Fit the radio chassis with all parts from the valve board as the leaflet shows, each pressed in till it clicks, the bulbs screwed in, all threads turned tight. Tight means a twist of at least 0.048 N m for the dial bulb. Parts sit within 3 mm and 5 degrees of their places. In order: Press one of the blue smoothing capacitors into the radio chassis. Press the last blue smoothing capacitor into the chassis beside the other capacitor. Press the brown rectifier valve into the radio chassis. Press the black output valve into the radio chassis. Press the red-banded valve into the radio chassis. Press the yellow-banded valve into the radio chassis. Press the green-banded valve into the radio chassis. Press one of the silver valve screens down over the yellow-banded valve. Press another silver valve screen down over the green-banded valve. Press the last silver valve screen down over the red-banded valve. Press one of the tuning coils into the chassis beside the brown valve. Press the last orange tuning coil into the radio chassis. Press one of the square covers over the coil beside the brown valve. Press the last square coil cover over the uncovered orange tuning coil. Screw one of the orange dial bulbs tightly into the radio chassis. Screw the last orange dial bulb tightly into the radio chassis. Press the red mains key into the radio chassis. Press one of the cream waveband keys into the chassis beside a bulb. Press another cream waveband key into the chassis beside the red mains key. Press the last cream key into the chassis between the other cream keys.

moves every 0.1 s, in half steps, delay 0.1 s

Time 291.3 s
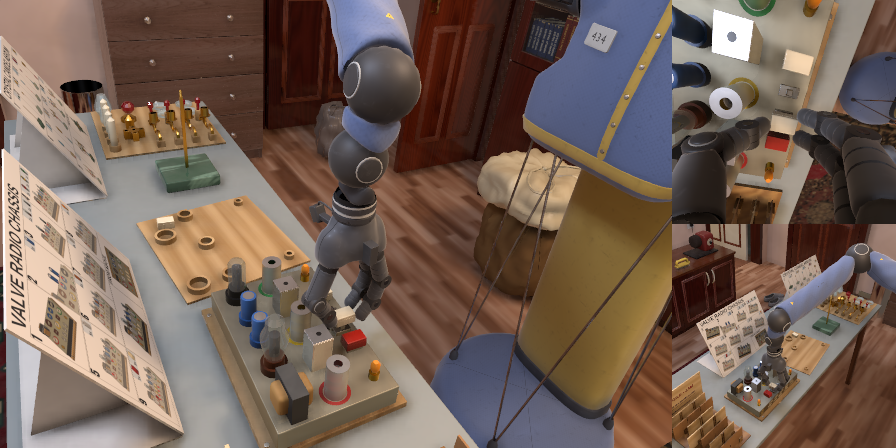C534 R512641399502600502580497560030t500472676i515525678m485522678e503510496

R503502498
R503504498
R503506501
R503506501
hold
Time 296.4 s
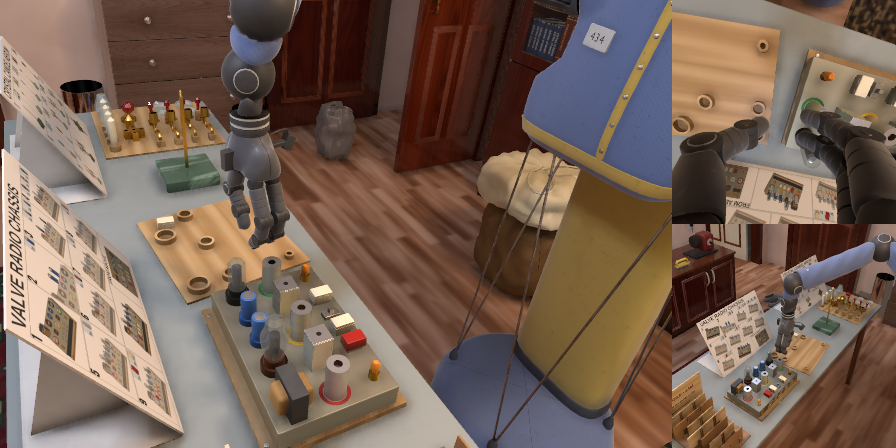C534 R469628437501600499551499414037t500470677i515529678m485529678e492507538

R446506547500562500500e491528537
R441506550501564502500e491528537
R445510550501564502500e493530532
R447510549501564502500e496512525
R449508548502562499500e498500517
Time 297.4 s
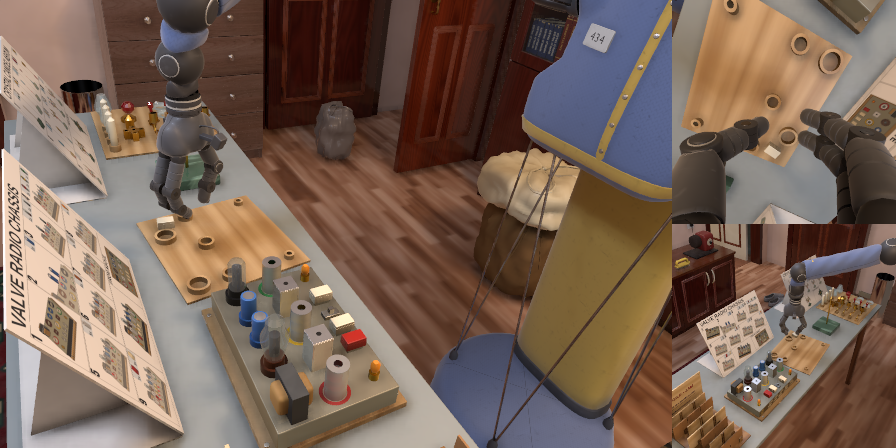C534 R437635465500600499435500424037t500470677i515529678m485529678e490517556

R446514547501562502500e495534512
R451522547501558502500e497528506
R457522541500552500500e501512497
R463520533500544500500e500512493
R471522526501536502500e497526495
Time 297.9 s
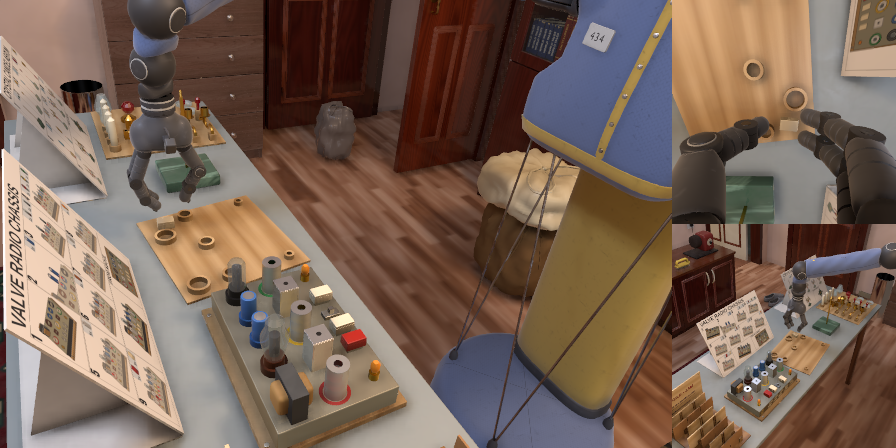C534 R424642478501600500405501467037t500470677i515529678m485529678e489522558

R479518516501524502500
R492522509501512502500
R500514504
R501500502499502503500
hold
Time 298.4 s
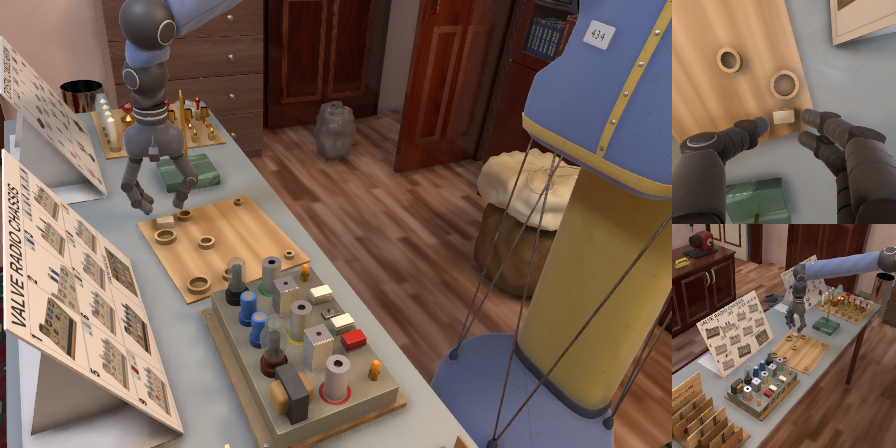C534 R420646480500600500402500480037t500470677i515529678m485529678e489525559

hold
hold
hold
R503512498t500497500i500502500m500502500
R506526499
R504532500500502500500
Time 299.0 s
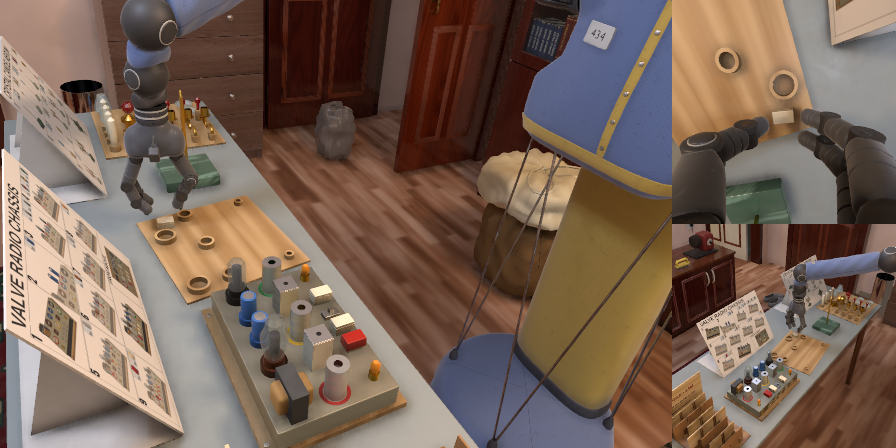C534 R420648480500600500402500480038t500469677i515529678m485529678e489526558

R502528499
R502524499
R503518501
R503508501
R504502500
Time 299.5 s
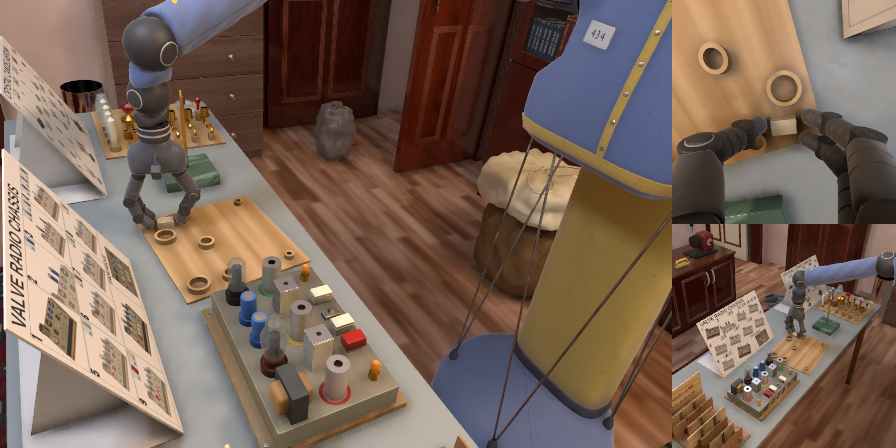C534 R421656480500600500402500481042t500467677i515531678m485531678e489532557

hold
R502498499
hold
hold
R504496500t500505500i500496500m500496500
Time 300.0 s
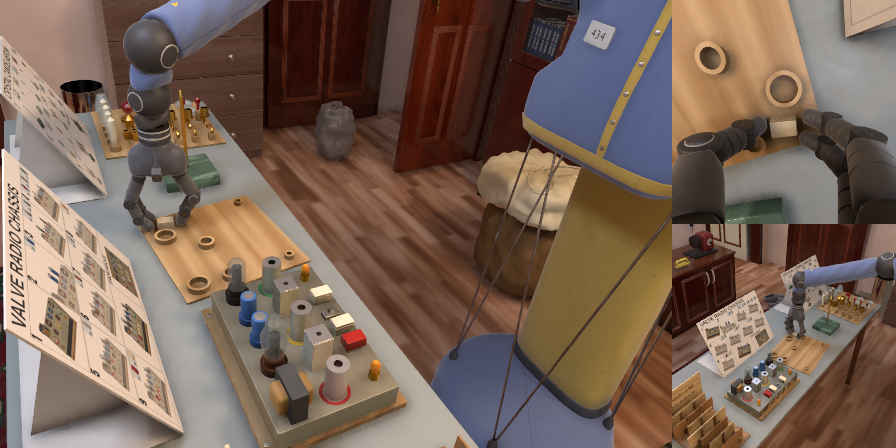C534 R420657480500600500402500481042t500467677i515531678m485531678e489532557

Rt500506500i500495500m500495500
Rt500506500i500495500m500495500
Rt500506500i500495500m500495500
Rt500501500i500495500m500501500
Ri500495500
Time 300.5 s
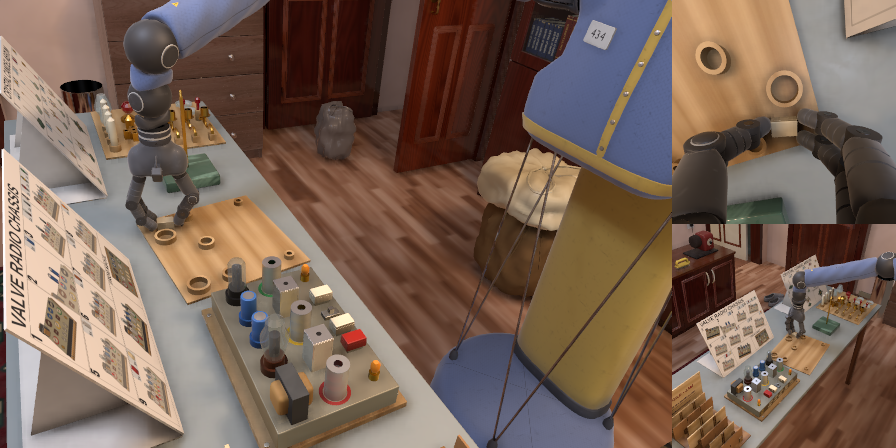C534 R421657480500600500402500481031t500473677i515524678m485528679e489532557

Ri500499500m500500499
Rt500506498i500499499m500495499
Rt500509498i500497499m500493499
Rt500508498m500495499
R503494501i500496499m500494499
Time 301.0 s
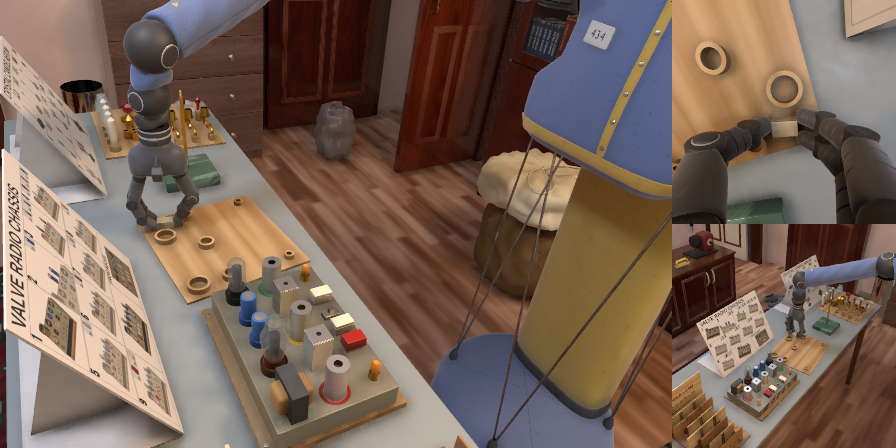C534 R421657480500600500402500481029t500474677i515524678m485528678e489532557

R503484501
R503470498500498500500t500507498
R511452491500490500500i500495498
R521442484500482500500e501462495
R537448472500466500500m500493498
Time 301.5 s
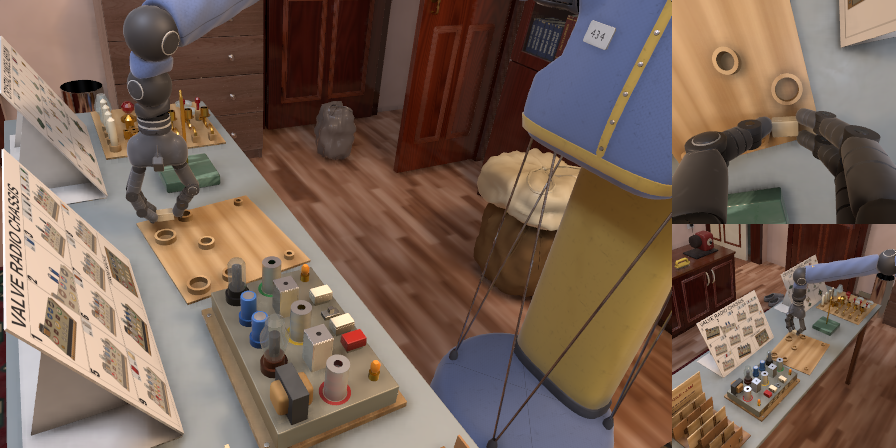C534 R422649479500600500403500475029t500474677i515524678m485528679e489529559

R551456460500448500500
R560462452502438499500t500508498
R565468449502434499500t500509497i500495499m500492498
R565472449500434500500i500494499e504468470
R566474451499434498500e504466468
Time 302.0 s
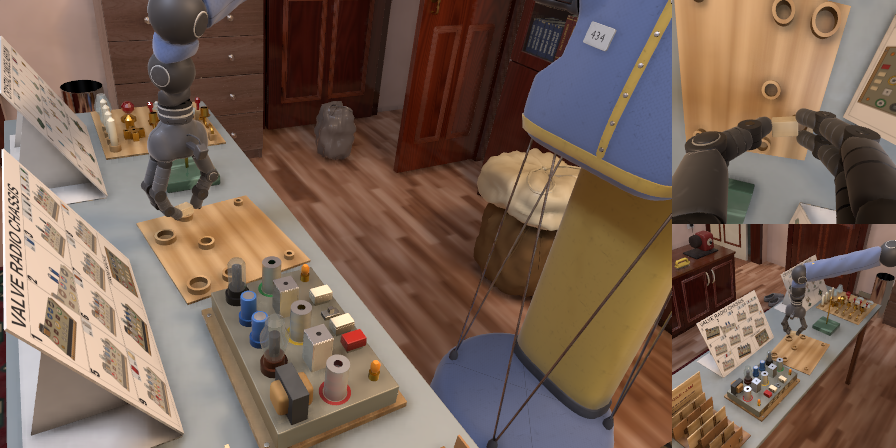C534 R436639467499600500430499429029t500474677i515524678m485528678e490518556

R565474449501434497500
R565478449502432499500
R565480449500434500500
R567480448499434498500e506474462
R567480448499432498500e509470456
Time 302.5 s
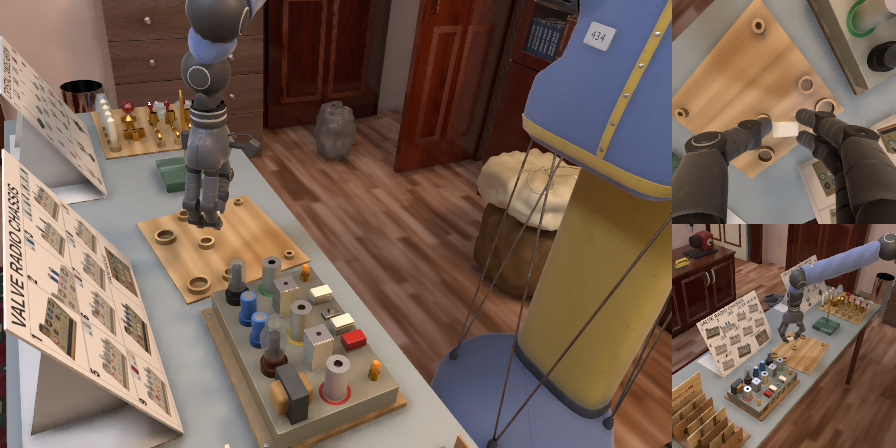C534 R454634453499600500487500401028t500475677i515523678m485528678e491508548

R567482448500432500500e510472453
R565484449502434499500e510478453
R564482447499434498500e512476452
R567486448499432498500
R566486451500434500500
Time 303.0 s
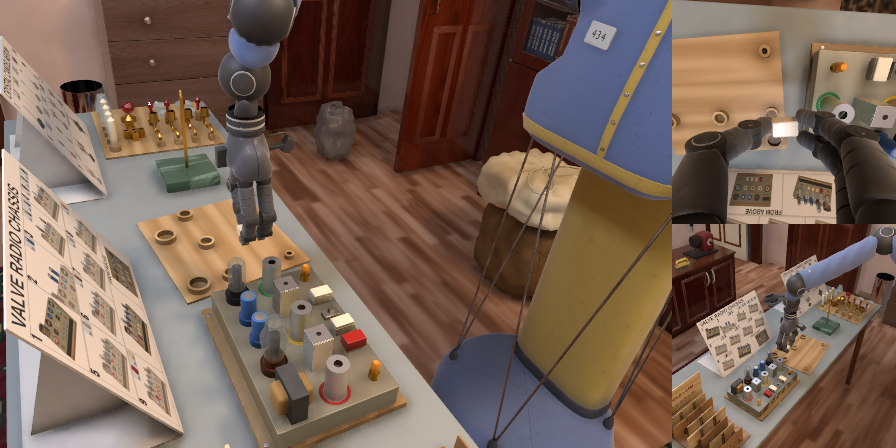C534 R473630436500600500556500417028t500475677i515523678m485528678e495497533

R567486448500434500500
R565490449500434500500e518476443
R565490449500432500500e522476441
R566492446499432498500e522480441
R566500451501434497500e522486441
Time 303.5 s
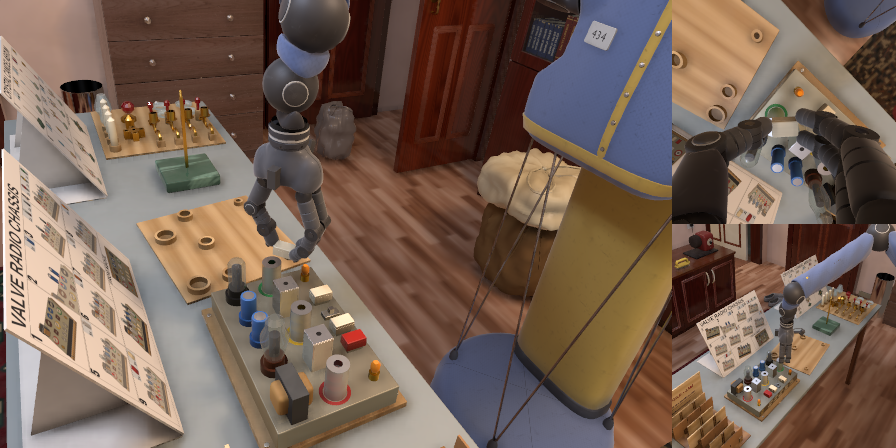C534 R489628423499600500593501463028t500475677i515523678m485528678e499491521

R565502449500434500500e524488440
R562510451500436500500e524494440
R556518457499444498500e521500444
R544532468499458498500
R531542478498470501500
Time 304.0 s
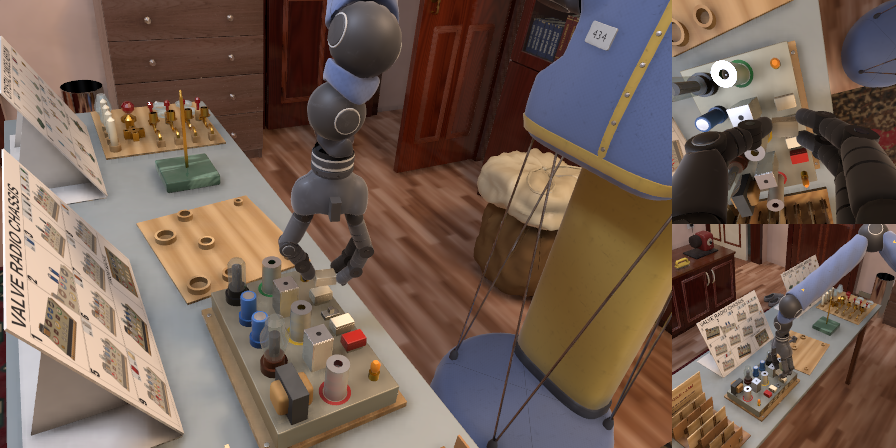C534 R505631410500600501598500520028t500475677i515523678m485528678e506487505

R516538488498484501500
R507526496
R503514501
hold
hold
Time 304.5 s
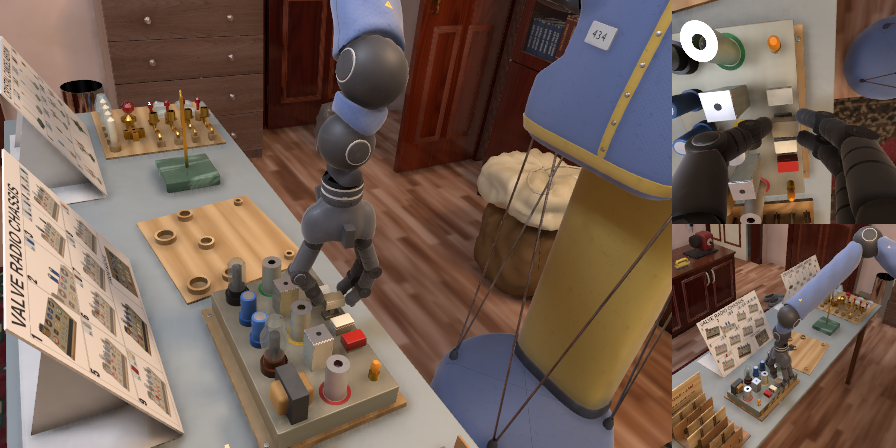C534 R508640408500600500595500530028t500475677i515523678m485528678e507492499

hold
R499500498499494498500
R497504499499488494500e489524509
R499504498e484534512
R500504500t500507498i500494498m500491497e486532508
R503504498e493520500
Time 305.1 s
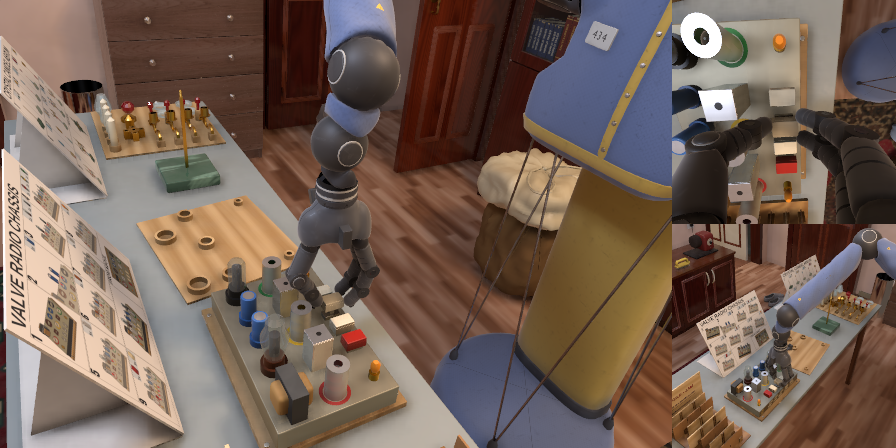C534 R507640408503600499594497535028t500474677i515523678m485528678e504496502

R504506500e498514497
R503504498
R502504499
R502502499
hold
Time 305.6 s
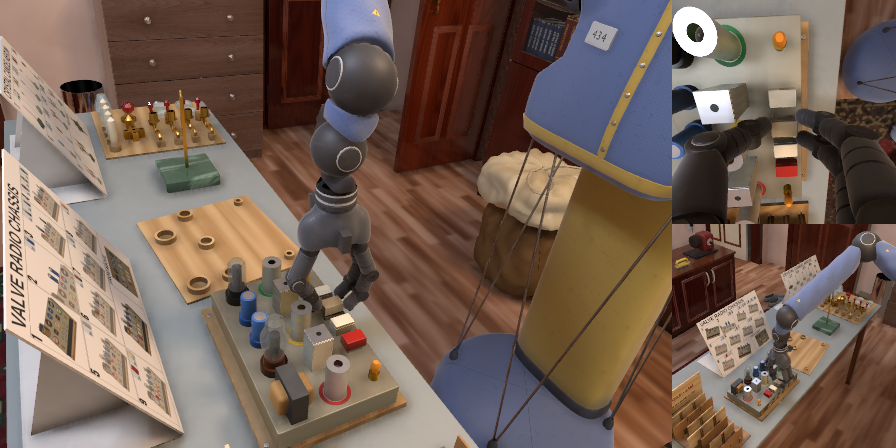C534 R507642408503600500594498535029t500474677i515523678m485527678e504498501

hold
hold
R503502501t500516495i500489496m500487496
R504508500t500526490i500481493m500479493
R504512500t500532486i500477491m500474491
R503512501m500474490
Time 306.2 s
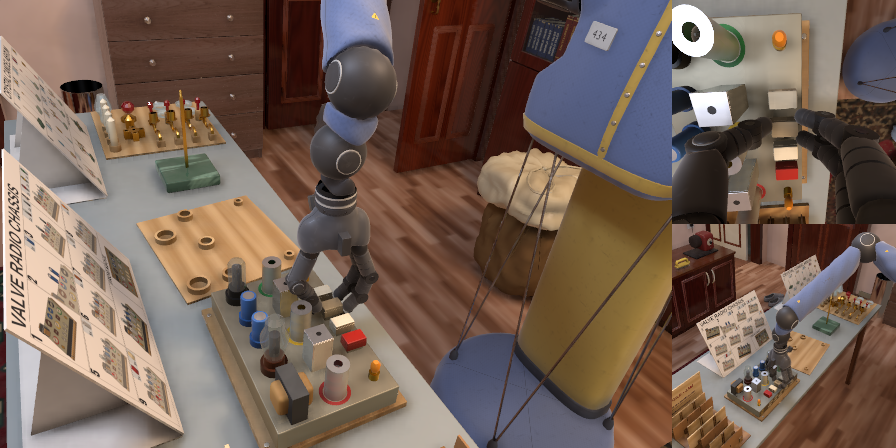C534 R507644408503600499594498535026t500475677i515522677m485527678e504499501

R504516500m500473490
R507516500i500494498m500470489
R508516502t500528487i500492497m500473491
R508514502
R508506502
R508500502
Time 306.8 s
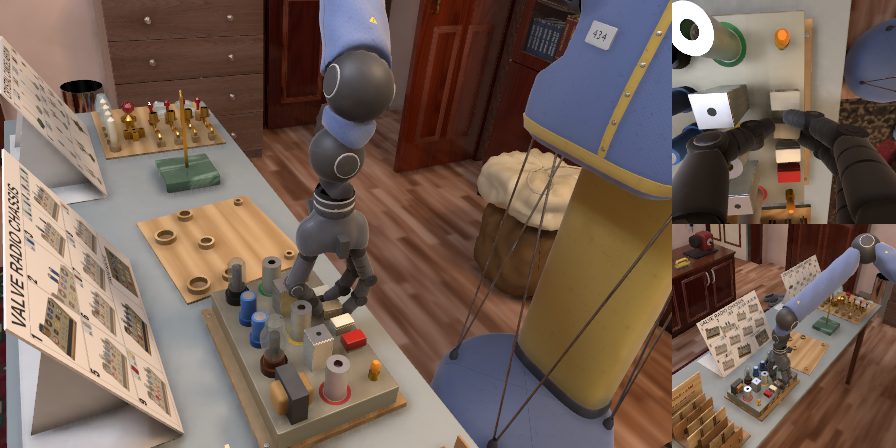C534 R507645408502600499594498535017t500479675i515508673m485528678e503500501

R508494502
R508490502
R508490502
hold
hold
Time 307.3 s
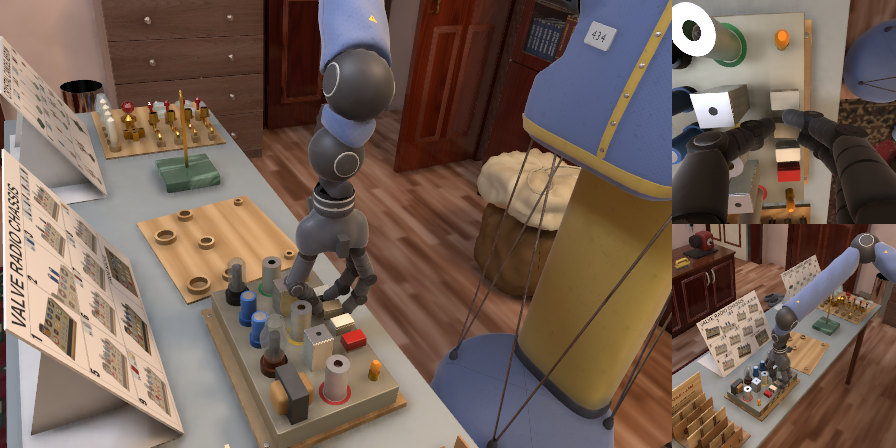C534 R507644408503600499594498535017t500478676i515506673m485528678e503499501

Rt500515494i500497498m500486496
Rt500501500i500501500m500500501
Rt500499500i500502500m500502500
Rt500498500i500504501m500503500
Rt500498499i500505501m500504499
Rt500497499i500514503
Rt500496499i500520504m500500499
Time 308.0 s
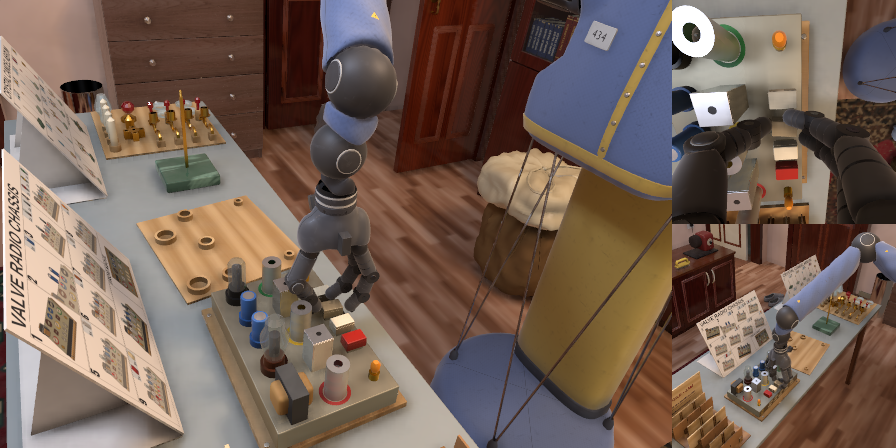C534 R507643408503600499594498535026t500473676i515510673m485532678e503499502

Rt500496500i500523505m500497500
R502490499t500498500i500513503
R503478498i500503501
R503462498t500500501i500498500
R502446499
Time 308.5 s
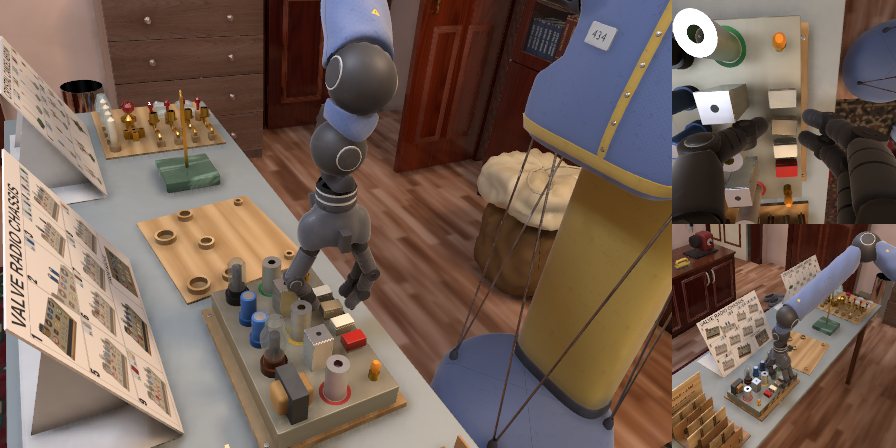C534 R507641408503600500594498535039t500469676i515531678m485530678e504498502

R502430499e509456508
R503416501
R503412501
R502420499
R503434498
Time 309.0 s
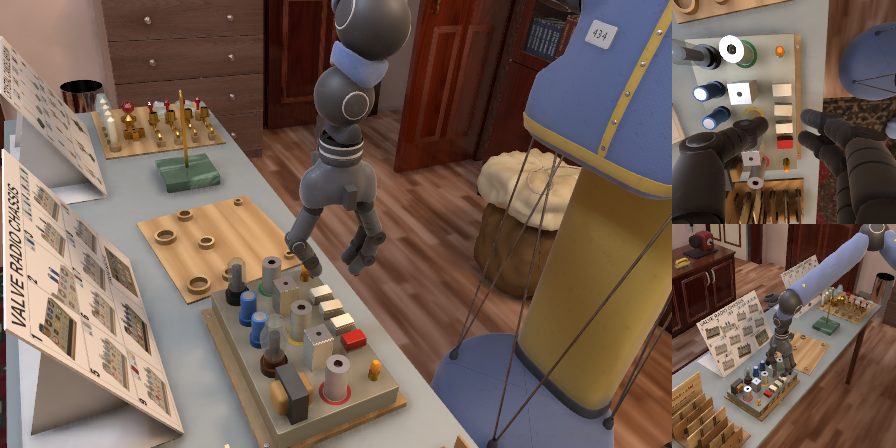C534 R507620408503600499594498535038t500469677i515529678m485529678e507482507

R503450498
R503470498e510482497
R502484499e506490494
Re501502495
hold
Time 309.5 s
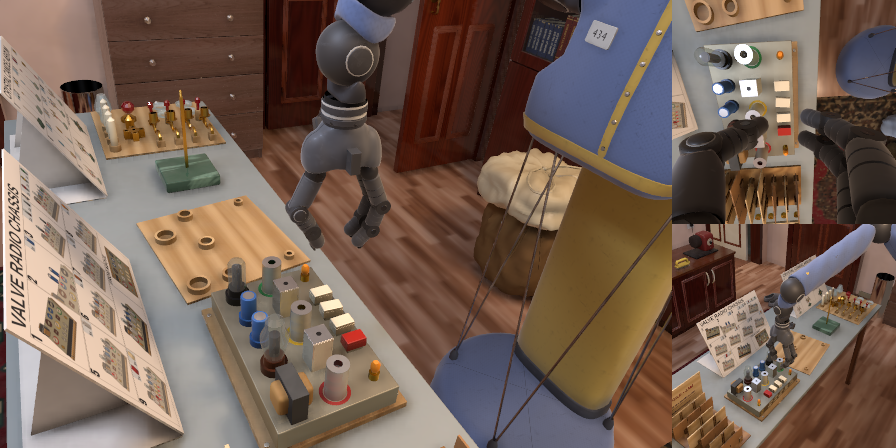C534 R507611408503600499594498535038t500469677i515529678m485529678e509477508

hold
hold
R503510498
R503524498
R503538498501502502500
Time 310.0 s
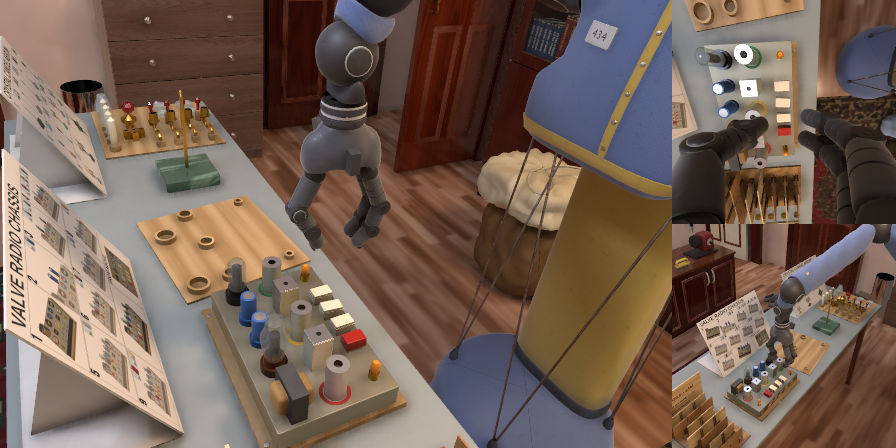C534 R507613408503600499594497535038t500469677i515529678m485529678e508479508

R503546498499504503500
R503558498499504503500
R503566501501504502500
R504560500502504503500e493542479
R504550500499504503500e495534482
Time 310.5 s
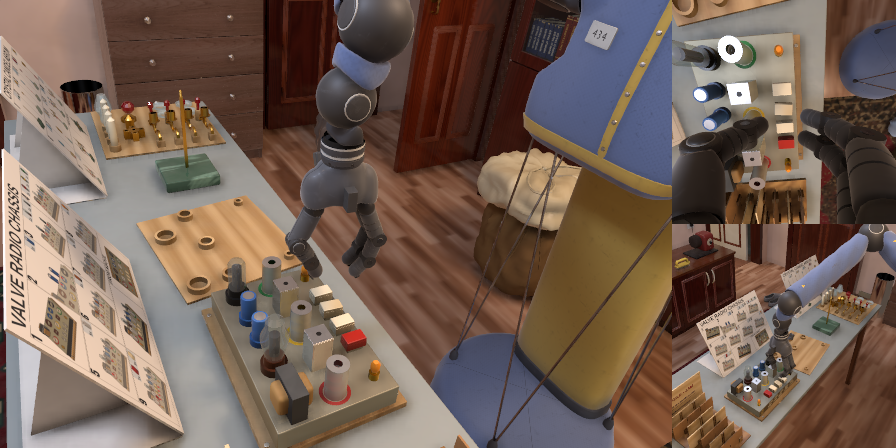C534 R507628408502600500595498532038t500469677i515529678m485529678e505490503

R503536498499504503500
R504526500
R504512500
hold
hold
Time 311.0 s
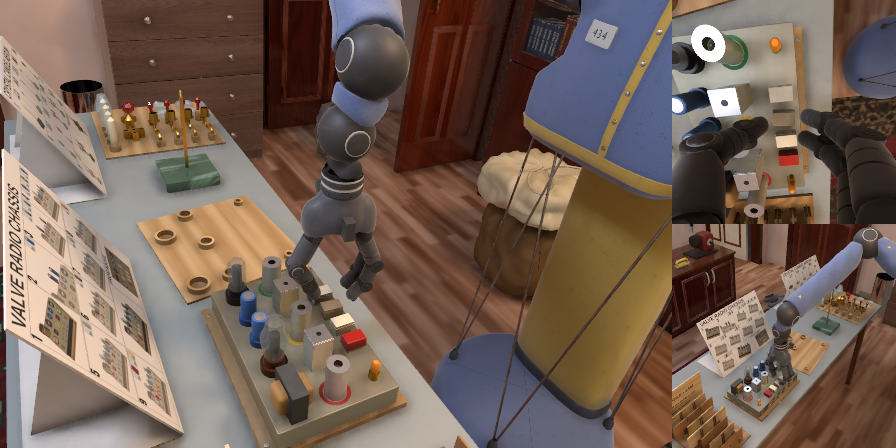C534 R508636408500600500595500530038t500469677i515529678m485529678e505494501

R502504499
R502514499
R502522499
R502522499
R502518499
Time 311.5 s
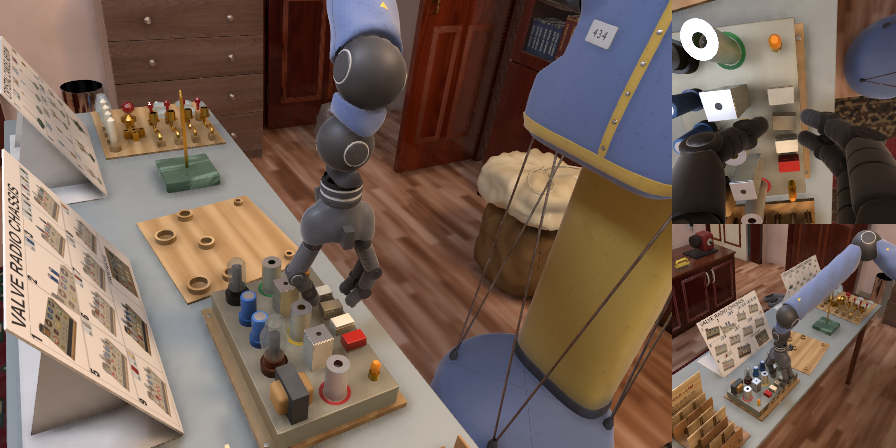C534 R507641408500600500595500530038t500469677i515529678m485529678e504497500

R503514498
R503510498
R502504499
hold
R503498501
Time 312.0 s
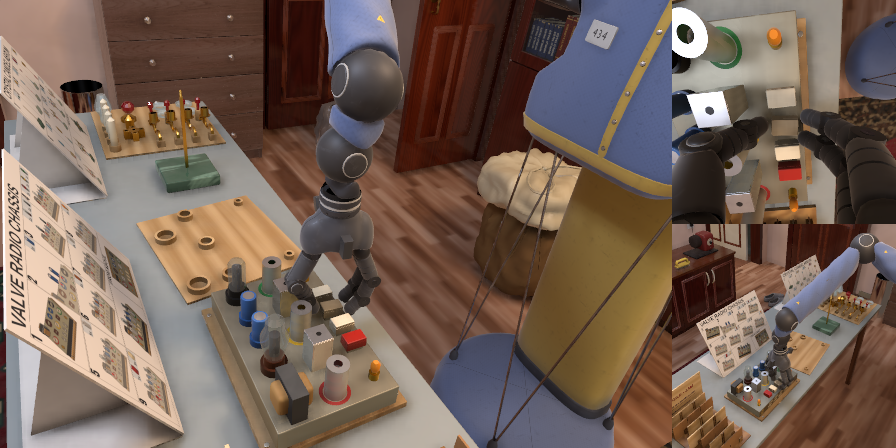C534 R507644407500600500595500530038t500469677i515529678m485529678e504499500

hold
hold
Rt500505500i500497500m500496500
Ri500496500m500495500
Rt500506500i500496500m500495500
Rt500501500i500496501m500500499
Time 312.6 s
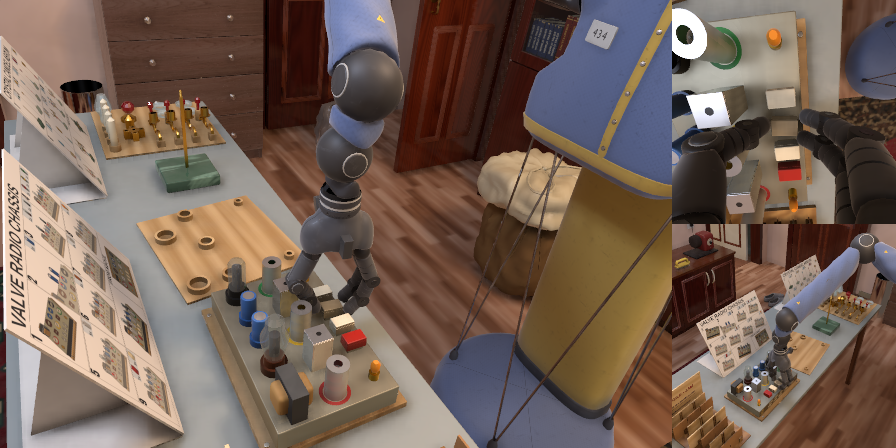C534 R507644408500600500595500530032t500472677i515527678m485527678e504499500

Ri500496500m500501499
Ri500499500
Rt500507498i500497499m500494499
Rt500512497i500494498m500491499
Rt500510497m500492499
Rt500511497i500493498m500492498
hold
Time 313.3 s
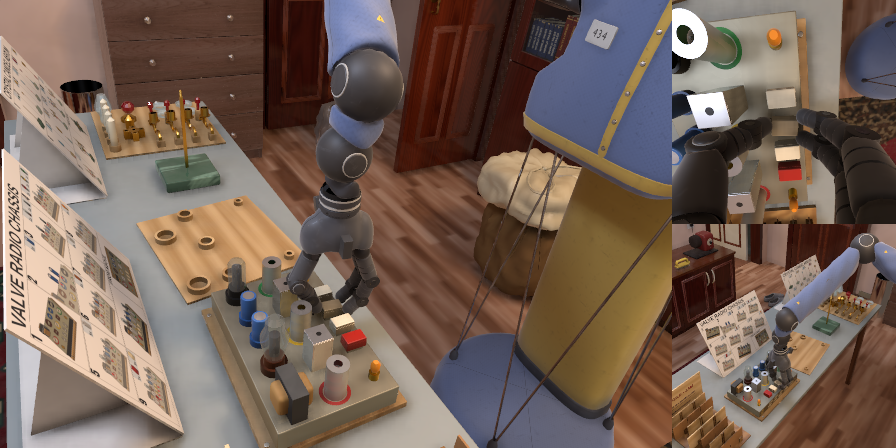C534 R507644408500600500595500530028t500474677i515524678m485527678e504499500

R503498498498496501500m500491498
R503498498498490501500t500511496
R503498498500488500500i500492497
R503498498501490502500m500491497
R503494498501494502500t500513496i500491497m500490497
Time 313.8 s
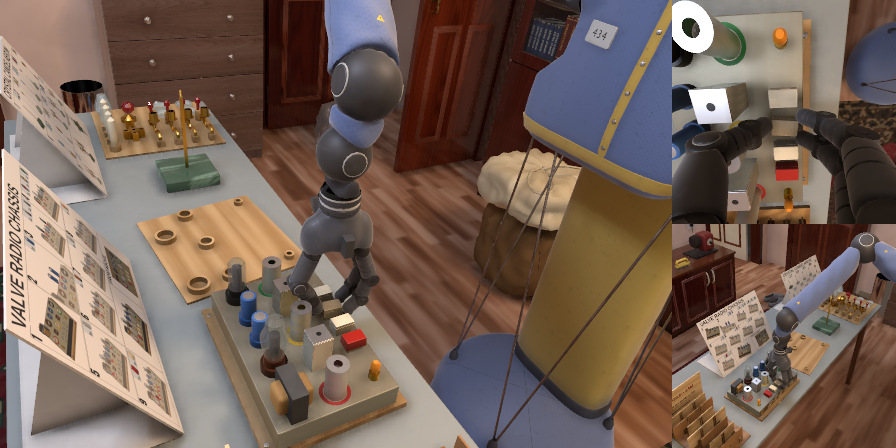C534 R507644407500600500593500537028t500475677i515524678m485526678e504498500

R503492498t500514495i500491497m500489497
hold
hold
R503494498500506500500
R503498498500510500500
R503498498500512500500
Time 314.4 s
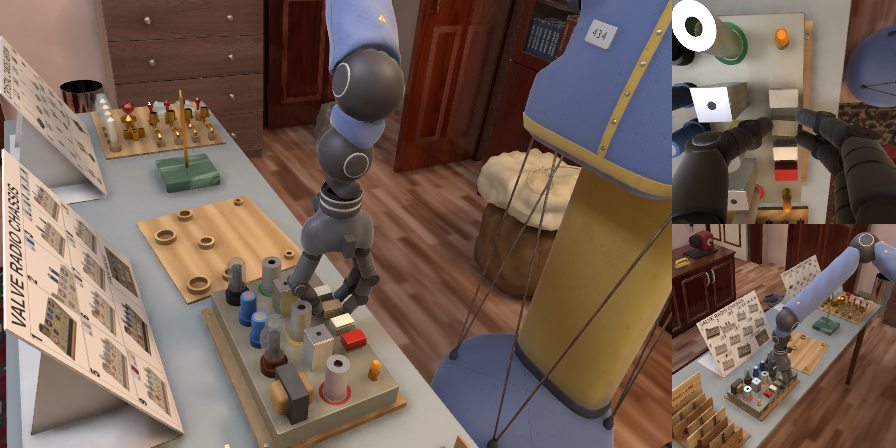C534 R507644408500600500594500535027t500475677i515523677m485526678e504499500

R503498498500510500500e500506500
R503498498500506500500e501504497
Re499504498
hold
hold
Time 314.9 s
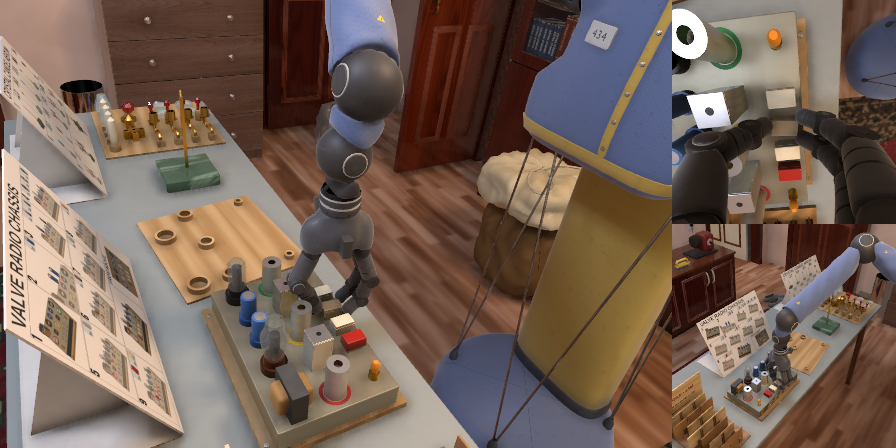C534 R507644408500600500595500530027t500475677i515523677m485526678e504499500

Rt500517494i500489497m500486496
Rt500527489i500482494m500478492
R503494498t500531486i500478492m500475490
R503492498t500532485m500474490
R503488498
R503482498498502501500
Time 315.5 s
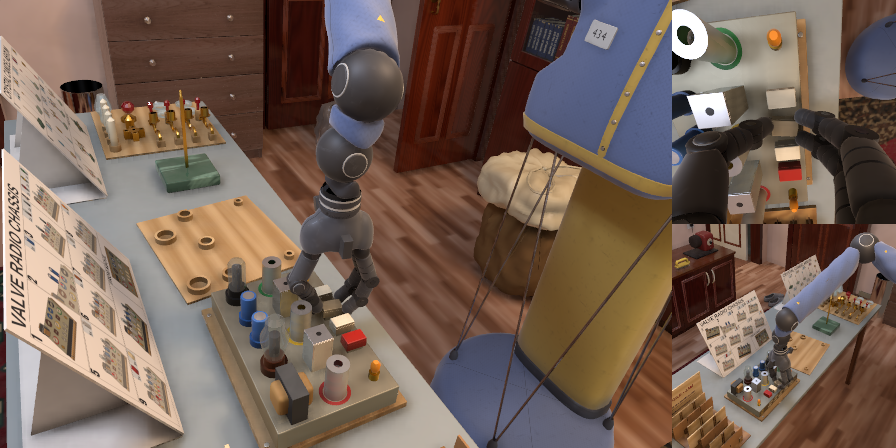C534 R507644408500600500595500530026t500476676i515522677m485526678e504499500

R503478498
R503476498
R503474498
R503476498
R503488501t500524489i500489496m500467487
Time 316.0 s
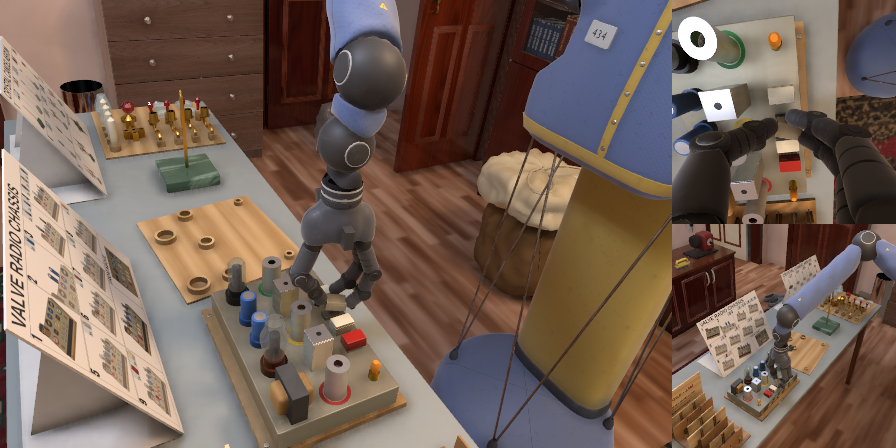C534 R508639407500600499596501529011t500484673i515504671m485532679e504496501

Rt500519491i500497499m500462485
hold
hold
hold
hold
hold
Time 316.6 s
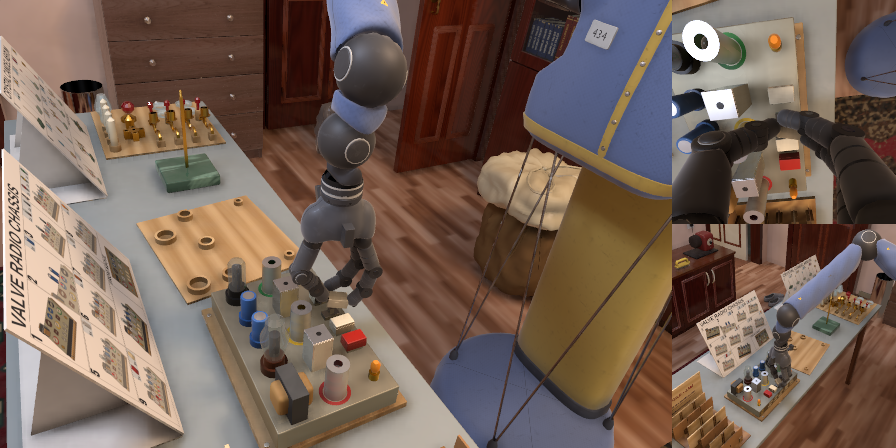C534 R508639407500600500596500529010t500484674i515501670m485532679e504496501

R502496499
R502486499t500519492i500499500m500461484
R503472501
R497458506
R489450518e503468521
R470456540
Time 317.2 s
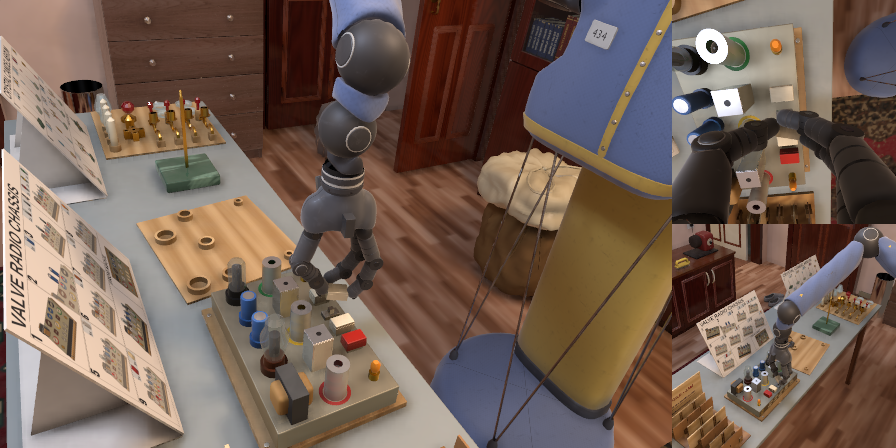C534 R507632409499600500596501529010t500483675i515500670m485531679e505490505

R452472565
R438490584
R431504593e477500577
R433514592e470526584
R431520593e466544589
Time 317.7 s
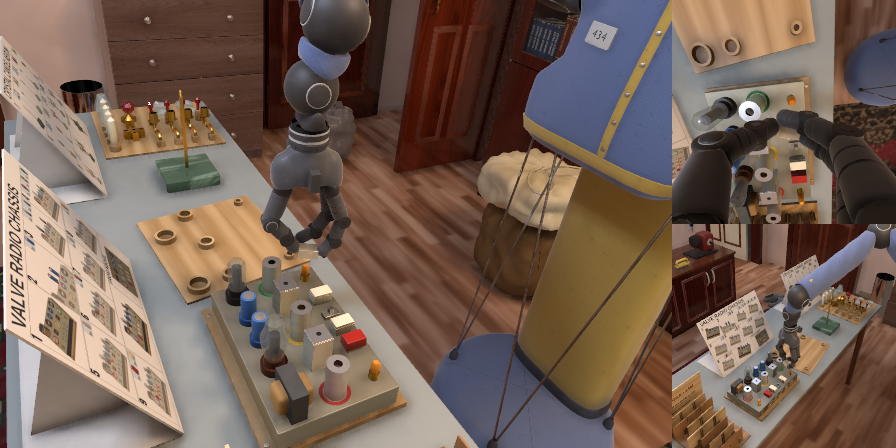C534 R491629430500600499596501529010t500483675i515500670m485530679e498489528

R433530589e470550584
R436538585e472562580
R448552574e477562561
R459560558
R477560532
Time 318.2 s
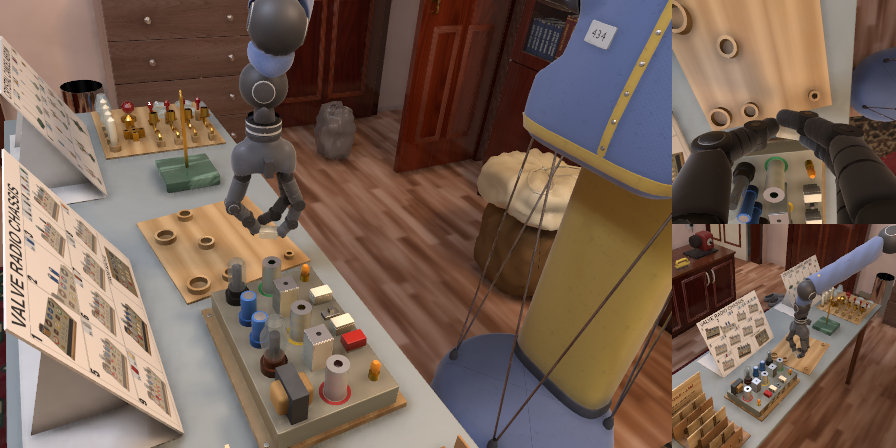C534 R474641453500600499596500529010t500483675i515500670m485530679e492502548

R490556515
R499540503
R503526501501500502500
R503510501
hold
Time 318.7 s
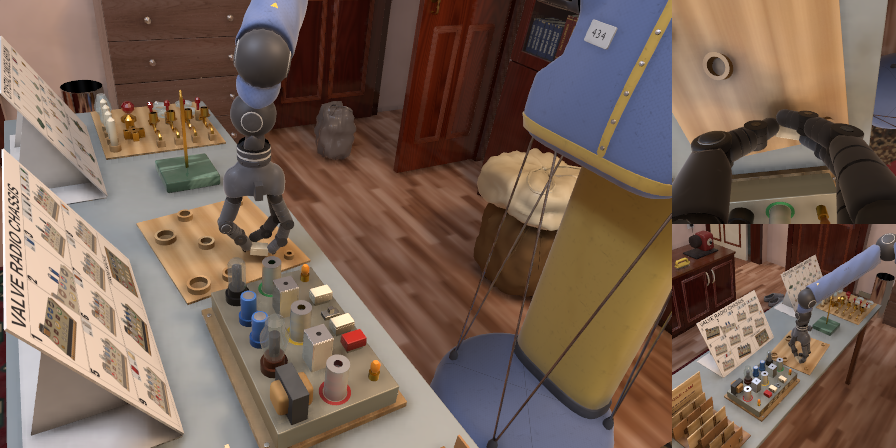C534 R471653457500600500596500529010t500483675i515500670m485530679e491509547

R503498498t500519491m500462483
hold
hold
hold
R498496501
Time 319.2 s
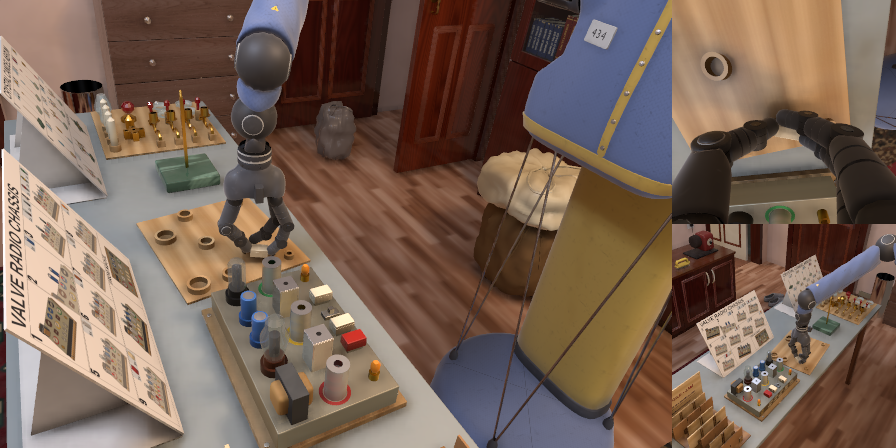C534 R471653457500600500596500529010t500482675i515500670m485530678e491510547

R496498500
R497504499
R502508499
R502508499
R502506499
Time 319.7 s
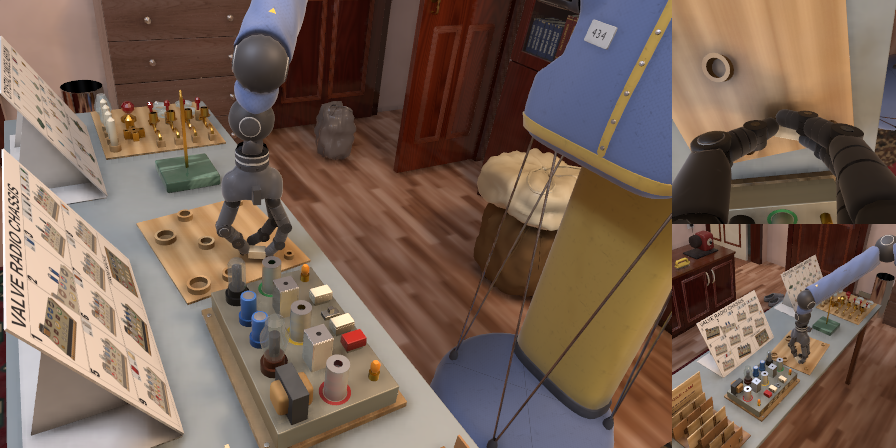C534 R470655457500600500596500529010t500482675i515500670m485530678e491511547

R503504501
R503502501t500519492i500500499m500462483
R502500499
R503500498
R503498498
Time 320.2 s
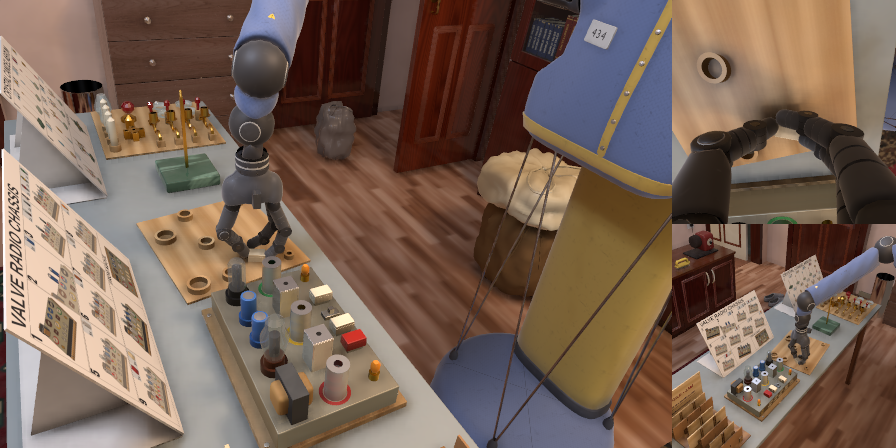C534 R470656457500600500596500529011t500481675i515500669m485529678e491512547

Ri500502502m500464485
hold
hold
Rt500511496i500500499m500481494
Rt500500499m500499500
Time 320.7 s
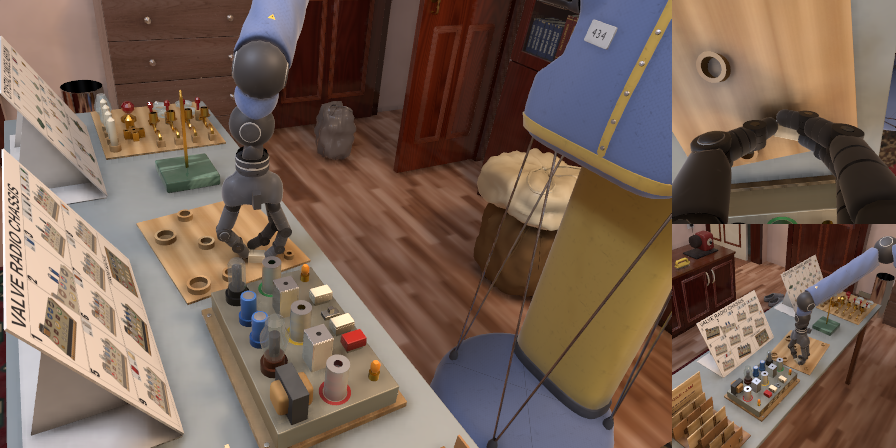C534 R470657457500600500596500529011t500481676i515501670m485529678e491512546

Rt500499500i500501500m500501500
Rt500498500i500503501m500502500
Rt500497500i500504501m500503500
Rt500490500i500516504m500507500
Rt500488500i500523506m500509499
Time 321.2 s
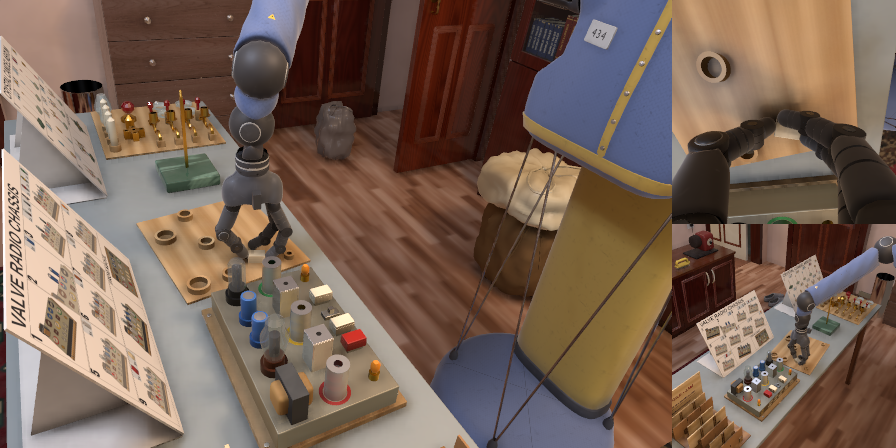C534 R470657457500600500596500529019t500477676i515504670m485533678e491512546

Ri500523506m500505499
Ri500517505m500499500
Ri500510503m500495500
R503490501m500494500e502496499
R503478501m500496500e503488501
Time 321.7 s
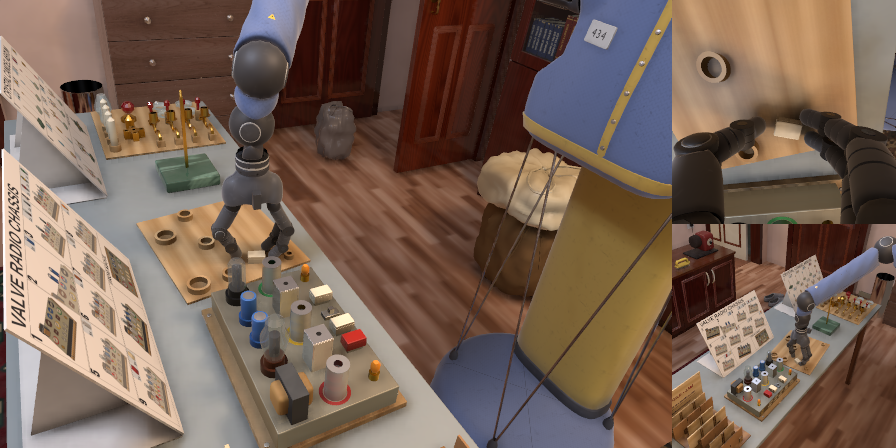C534 R470657457500600500596500529045t500466676i515531678m485536678e491511546

R503460498500504500500i500502500e501482506
R504446500500514500500e501478511
R506448499500524500500e504482511
R509466499500532500500
R507484500502530499500
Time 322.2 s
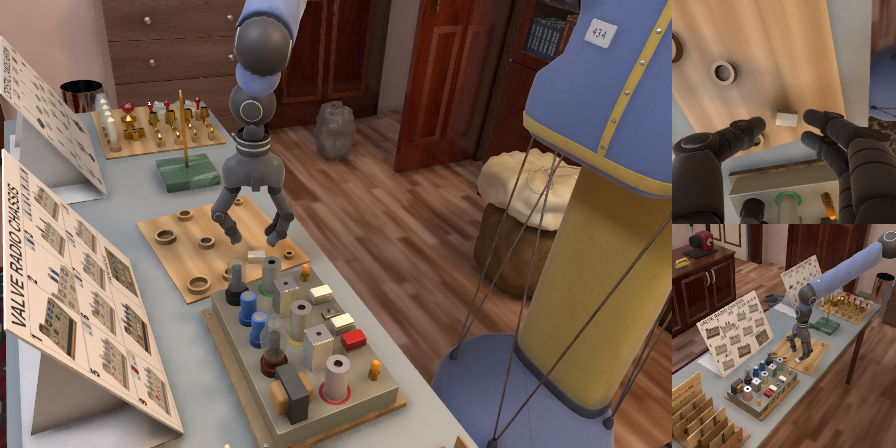C534 R470646457499600500598501519045t500466676i515533678m485533678e492506549

R504496500502522499500
R505504497500514500500
hold
hold
hold
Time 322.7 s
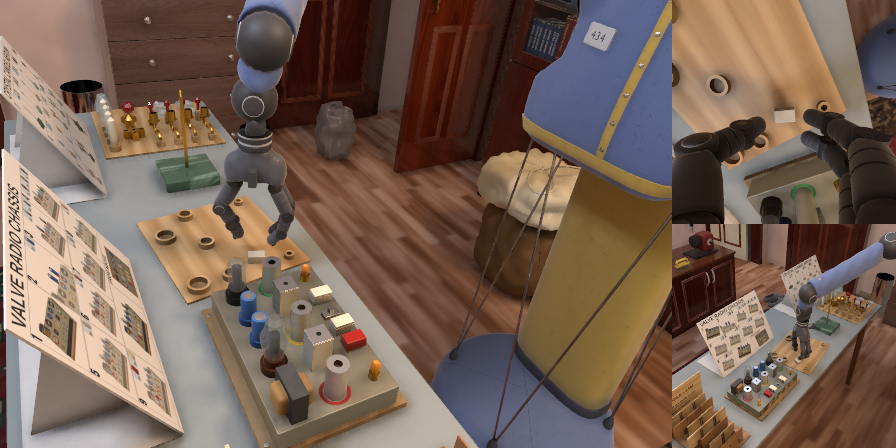C534 R471645457500600500600500501045t500466676i515533678m485533678e491507550

R503516498t500501500i500499500m500499500
R503534498500502500500t500507499i500495499m500494499
R503538498t500502500i500498500m500498500
R502532499t500508498i500493499m500493499
R503526501t500498501i500501501m500502501
